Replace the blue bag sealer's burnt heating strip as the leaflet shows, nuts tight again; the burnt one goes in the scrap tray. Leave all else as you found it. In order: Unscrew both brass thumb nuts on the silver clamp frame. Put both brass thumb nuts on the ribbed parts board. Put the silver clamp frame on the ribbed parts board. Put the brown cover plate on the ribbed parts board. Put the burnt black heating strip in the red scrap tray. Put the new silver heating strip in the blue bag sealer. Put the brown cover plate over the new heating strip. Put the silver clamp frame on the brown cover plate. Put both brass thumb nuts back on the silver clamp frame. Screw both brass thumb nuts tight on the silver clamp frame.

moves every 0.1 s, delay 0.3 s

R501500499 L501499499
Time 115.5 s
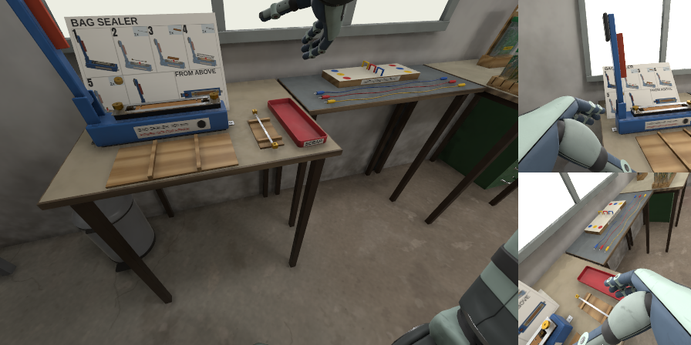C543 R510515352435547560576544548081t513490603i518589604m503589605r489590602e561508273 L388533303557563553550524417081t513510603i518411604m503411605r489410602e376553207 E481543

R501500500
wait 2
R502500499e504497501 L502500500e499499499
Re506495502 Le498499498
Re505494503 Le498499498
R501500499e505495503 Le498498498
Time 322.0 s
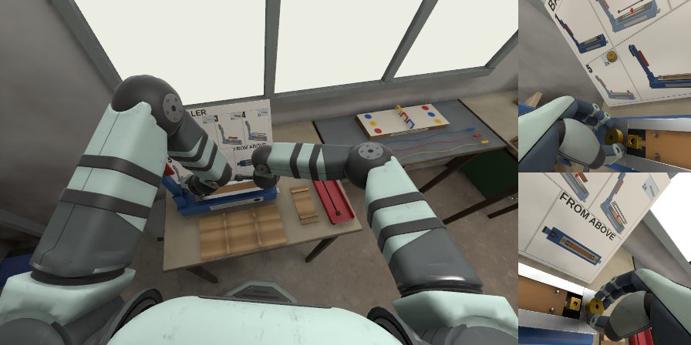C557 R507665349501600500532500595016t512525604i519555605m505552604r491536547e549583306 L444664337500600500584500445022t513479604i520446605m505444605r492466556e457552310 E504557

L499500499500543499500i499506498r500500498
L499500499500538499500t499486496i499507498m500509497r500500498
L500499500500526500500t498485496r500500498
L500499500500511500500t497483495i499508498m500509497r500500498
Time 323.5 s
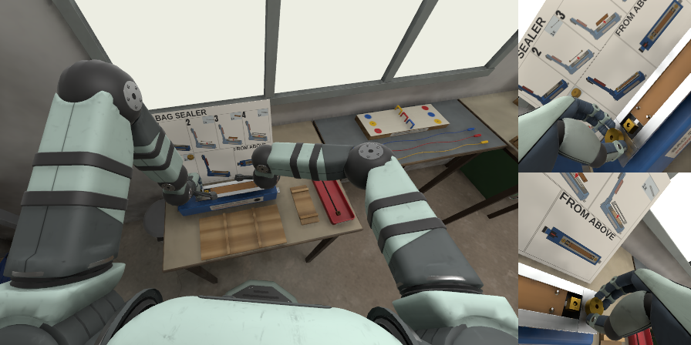C557 R507665349501600499532500595016t512525604i519555605m505552604r491536547e550583306 L444664337500600500516500401021t517478604i520445605m505445605r492466550e444546309 E504557

Lt497506500i500494500m500494500r500500504
Lt497502500r500500504
Rt510522491i498488496m500494498
Lt499498500r500500502
Lm500501500
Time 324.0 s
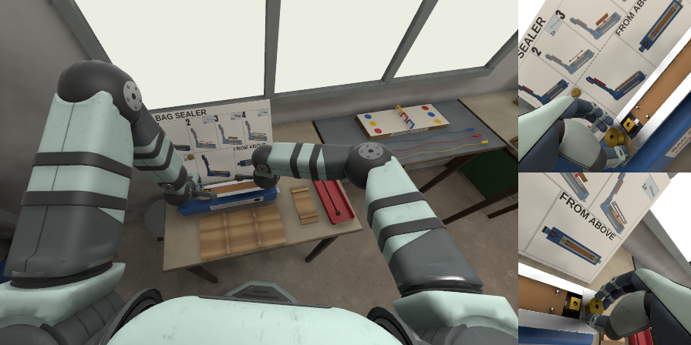C557 R507665349501600499532500595016t512525604i519555605m505552604r491536547e550583306 L444664337500600500516500401035t514485604i520438605m505437605r492466553e444546309 E504557

L500499499
L500499499500489500500
L500499500500473500500
L501499500500464501500
L501499500500457501500t500496500i500503500m500504500
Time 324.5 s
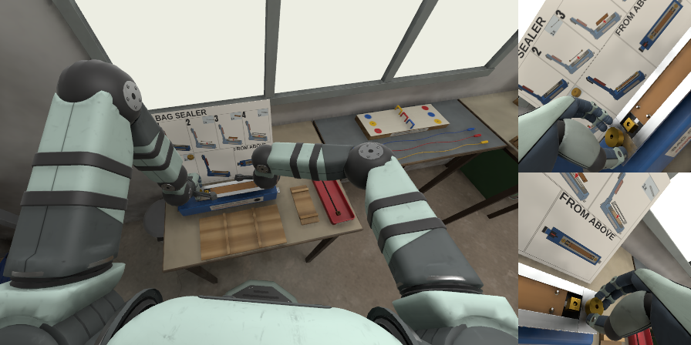C557 R508664349501600500532500595016t512525604i519555605m505552605r491536547e550583306 L444664337501600500523499403033t513484604i520438605m505438605r492466556e445547310 E504557

L500499500501451501500t500493500i500507500m500508500
L499500499501464501500t500490500i500510500
L499501499t500496500i500504500
Lt499502500i500504500m500499500
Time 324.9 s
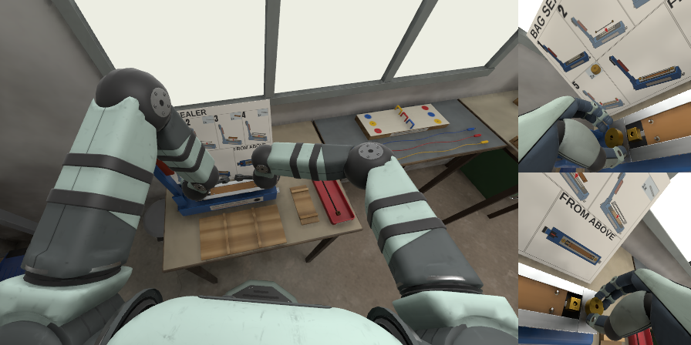C557 R507664349501600500532500595016t512525604i519555605m505552604r491536547e549583306 L444663337500600500577500436027t513480604i520441605m505442605r492466556e455551310 E504557

L499501499500501500500t500497499i499500500m500502499
L500501500500518500500t501488497i499504499m500506498r500500498
L500501499499540500500t501483495i499506498m500508497
L499500499500546500500r500500497
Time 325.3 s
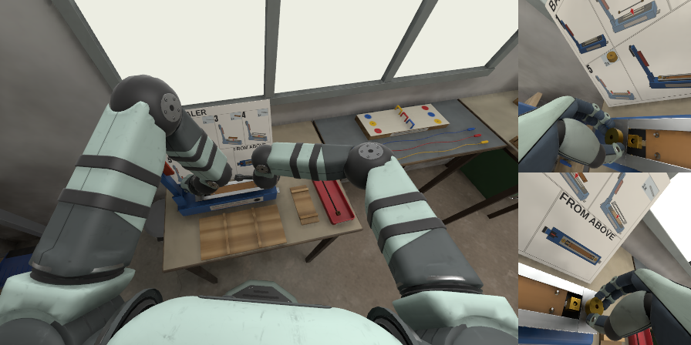C557 R507664349501600500532500595016t512525604i519555605m505552605r491536547e549583306 L444664337500600500583500445021t513478604i520446605m505444605r492466556e456552310 E504557

L499500499500542499500t499484495i499508498m500508497
L499500499500537499500t497483494i499509497m500509496r500500498
L499499500500524500500t496481493i499509497m500510496r500500498
L499499500500509500500t495481493r500500498
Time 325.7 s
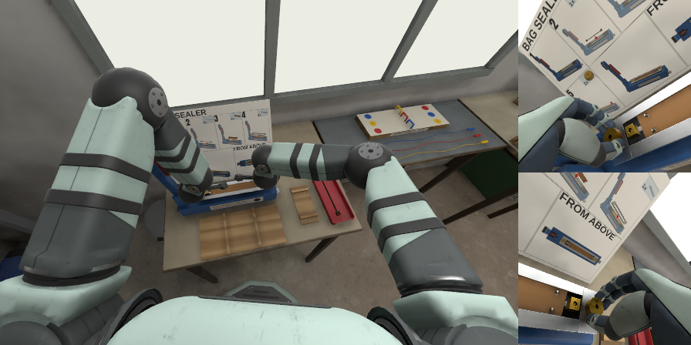C557 R507664349501600500532500595016t512525604i519555605m505552605r491536547e549583306 L444664337500600500537500407016t517475604i520447605m505446605r492466553e449548310 E504557

Rt509522492 Lt493481493r500500498
Lr500500498
hold
Lt492481493r500499498
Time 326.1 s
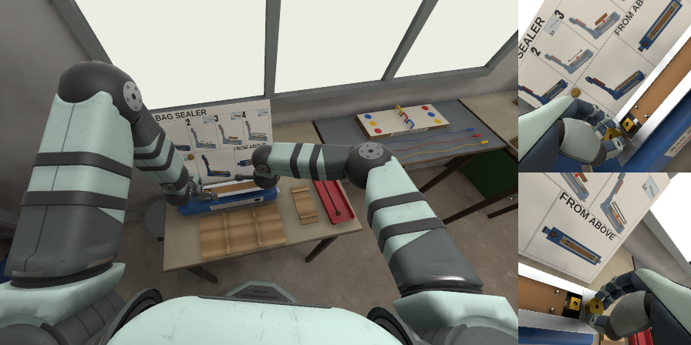C557 R507664349501600500532500595016t512525604i519555605m505552605r491536547e550583306 L444664337500600500516500401015t519474604i520447605m505446604r492466550e443547310 E504557

Rt505512496i499493498m500497499 Lt495490497i499504499m500505498r500500499
Rt501501500i500499500m500499500 Lt500499500i500501500m500501500r500500501
Rt500499500i500501500m500501500 Lt500501500i500499500m500499500
hold
Rt502500500i500502500m500502500 Lt499500500i500499500m500498500
Rt502500500 Lt499500500i500498500
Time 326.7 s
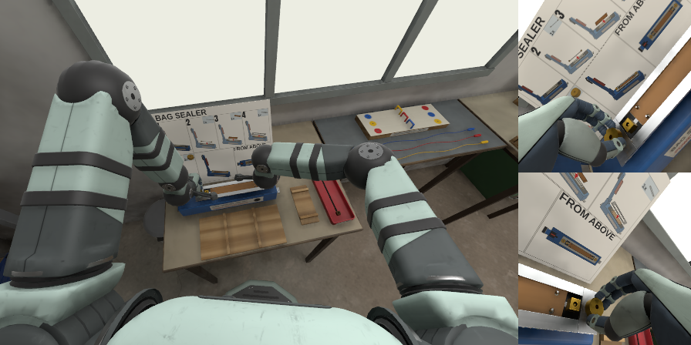C557 R507664349501600500532500595018t511523604i519555605m504552605r491536547e549583306 L444664337500600500516500401017t519476604i520447605m505446605r492466549e443547309 E504557

Rt502497500i500505500m500505500 Lt499504500i500495500m500495500
Rt502492500i500508500m500511500r500499504 Lt496509500i500491500m500492500r500500503
Rt502489500i500509500m501513500r500498505 Lt493511500i500491501m500492501r500500504
Rt501493500i500506500m501508500r500498506 Lt494507500m500494501r500500504
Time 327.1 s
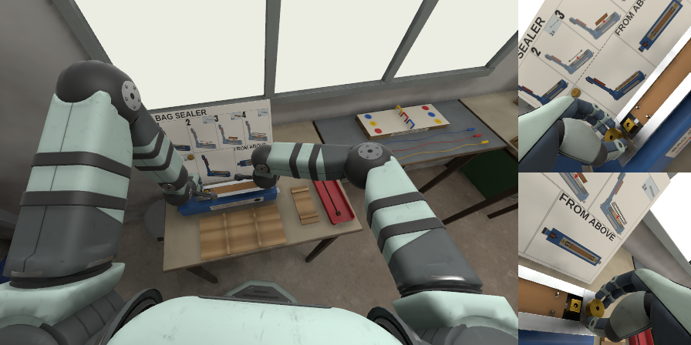C557 R507664349500600500533500595023t511521604i519558605m504555605r491536547e549583306 L445664337500600500516500401022t519478604i520444605m505443605r492466550e443546309 E504557

Rt500498500i501502500m501502500r500499504 Lt497503500i500497500r500500503
Ri501499500r500500503 Lt499500500
Rr500500502 Li500499500
hold
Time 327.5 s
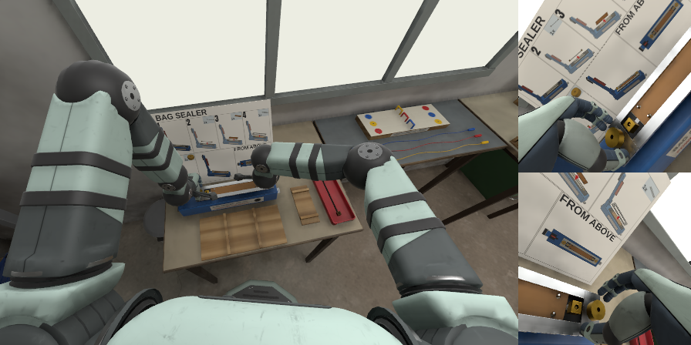C557 R507664349500600500533500594042t513512604i520567605m505566605r491534553e550583306 L445664337500600500516500401040t513488604i520436606m505435606r492466554e444546309 E504557

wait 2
R501496499 L500496499
R501490499e500490502 L501490499
R503483497501499501500e502480502 L501483497501501499500
R506477493502498502500i500501500e508472502 L500478493503502496500
R512476488505496505500t500499500m500501500e522471500 L500477489505504493500t500501500i500499500m500499500
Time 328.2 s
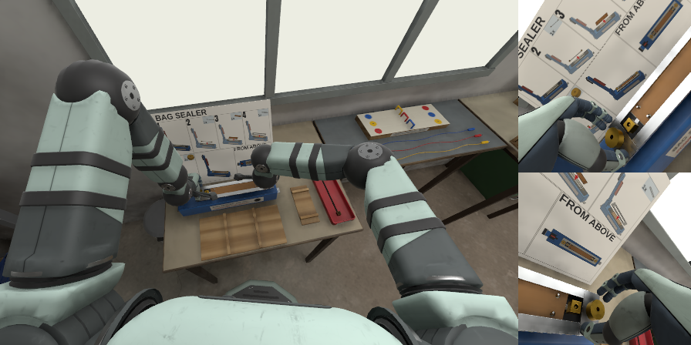C557 R507663349500600500533500594040t513513604i520565605m506566605r491534555e550581306 L444663337500600500516500401040t513487604i520434606m505435606r492466555e443545308 E504557

R519479481508494509500 L500480485507507490500
R524484475510492511500t500498500i500501500m500502500 L501484483508508487500i500498500m500498500
R525488474511491512500t500499500 L501488483509508486500
R523493476510492511500t500498500i500502500 L499491485509507488500t500501500
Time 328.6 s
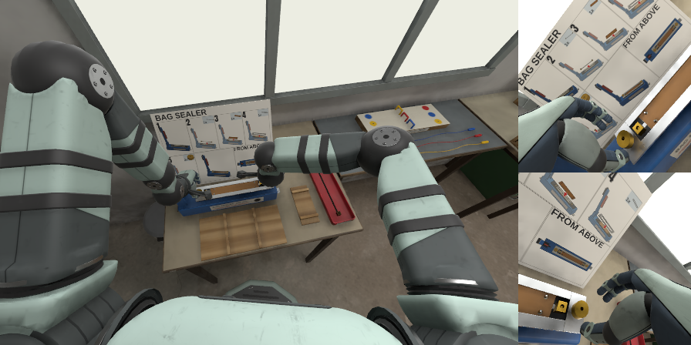C557 R510654346494600506528496596041t513513604i520566605m506566605r491534555e560569306 L445654334508600505511504401041t513488604i520434606m505434606r492466555e432537304 E504557

R518495480508494509500t500499500 L498494488507505490500
R514496484506495507500e545507477 L499496490506504492500
R513496486505496507500 L500497491505504493500e474520489
R513497487505496507500t500499500m500501500 L501497491505504494500t500501500i500499500m500499500e480517491
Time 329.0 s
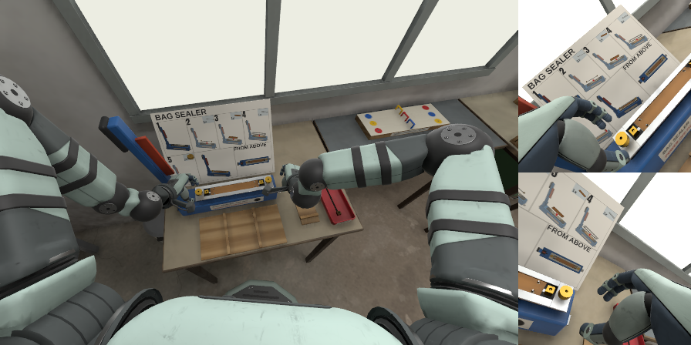C557 R520649337477595519518485597044t513511604i520567605m506568605r491534555e583568299 L445649328527595515502515401043t513488604i520433606m505433606r492466555e405546297 E504557

R512496488506495507500e531507477 L501497491505504494500
R512495488506496507500e527516475 L500498491505504493500t500501500
R512495488506496506500e523519477 L500498491504504493500
R513495488507495507500t500499500i500501500m500501500e522521474 L500496491505504493500t500501500i500499500m500499500
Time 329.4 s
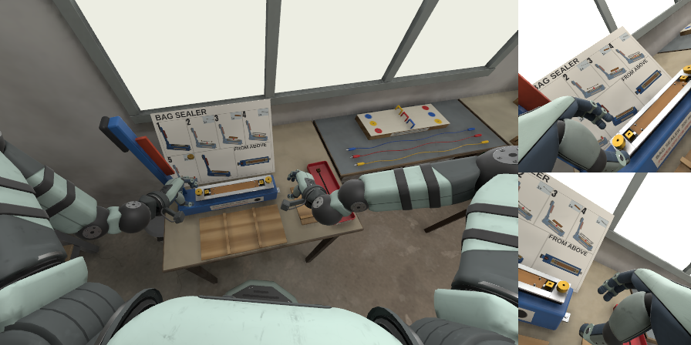C557 R525648331467591525513478597045t513511604i520568605m506568605r491534555e599570288 L445647325537590520498523403044t513489604i520432606m505432606r492466555e394554291 E504557

R518495484509493510500 L500496488507506491500e484516487
R524493479512492512500t500498500i500502500m500501500 L500495485508508488500t500502500i500498500m500498500e486521486
R526492476513492513500t500499500m500501500 L500494483509508487500e484523481
R525493476513492512500t500499500m500502500 L500494483510508487500e481524474
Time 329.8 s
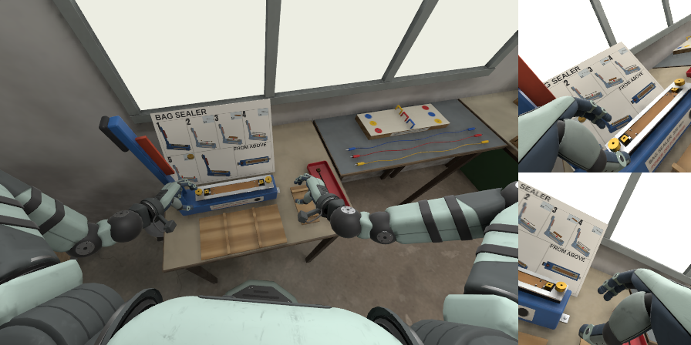C557 R531646325456585530509471595046t513510604i520568605m506569605r491534555e611579276 L445646321548584524495531405046t513490604i520431606m505431606r492466555e387561285 E504557

R523494477512491512500t500499500m500501500 L500494484509508486500t500501500e481522471
R519496480510492510500e506500482 L499495486508507488500e485519473
R511498489505496506500e503502487 L499498492e492511484
L500500498501501498500
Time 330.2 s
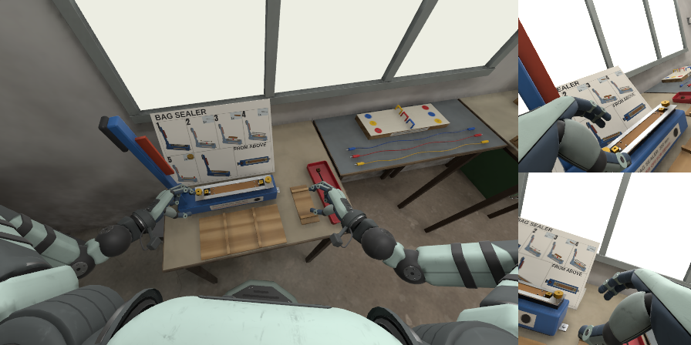C557 R541643316438569537504455589049t513509604i520570605m506570605r491534555e620582257 L446643315567569528491545411049t513491604i520430606m505430606r492466555e379570275 E504557

hold
L500500499
hold
R500499498501500500500
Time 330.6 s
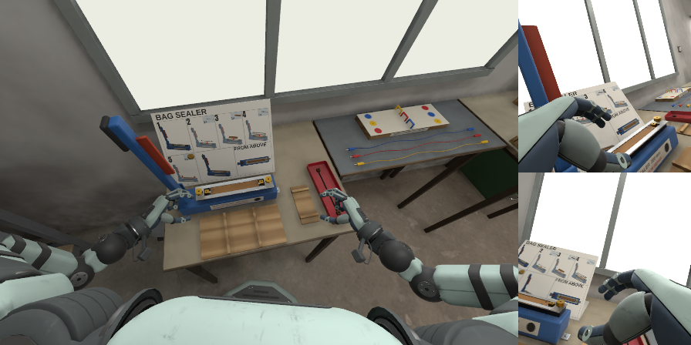C557 R545642312431562538503450586049t512508604i520570605m506570605r491534555e621582254 L446642312574562528490551414049t513492604i520430606m505430606r492466555e377574271 E504557

R500499499 L500499498
R499499499 L500499498
hold
hold
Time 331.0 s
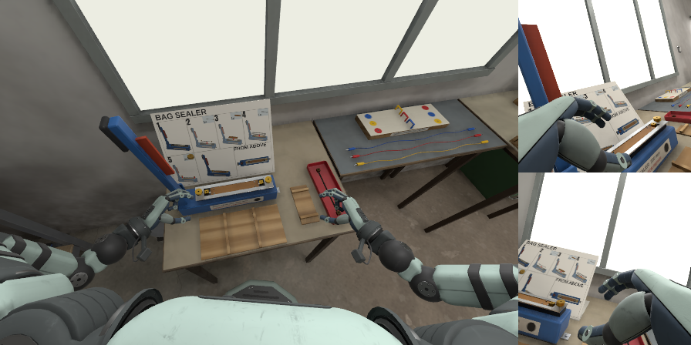C557 R545642312431561538503449586049t512508604i520570605m506570605r491534555e621583254 L446642312574562528491551414049t513492604i520430606m505430606r492466555e377573271 E504557

hold
hold
hold
hold
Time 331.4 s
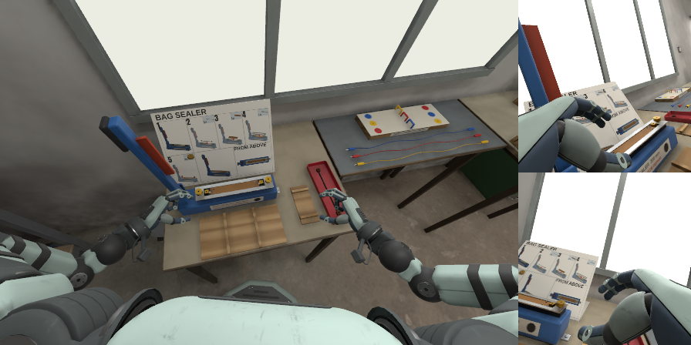C557 R545642312431561538503449586049t512508604i520570605m506570605r491534555e621583254 L446642312574562528491551414049t513492604i520430606m505430606r492466555e377573271 E504557

hold
hold
hold
hold
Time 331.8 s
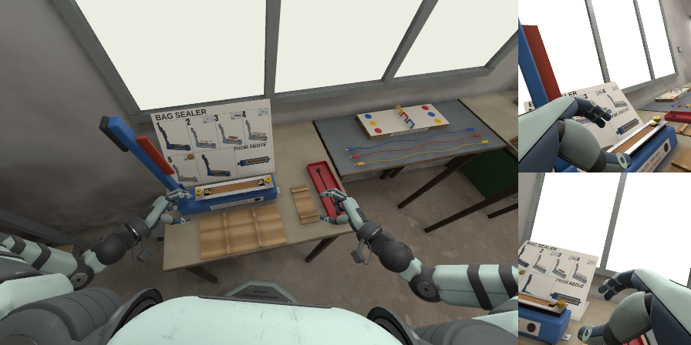C557 R545642312431561538503449586049t512508604i520570605m506570605r491534555e621583254 L446642312574562528491551414049t513492604i520430606m505430606r492466555e377573271 E504557

done
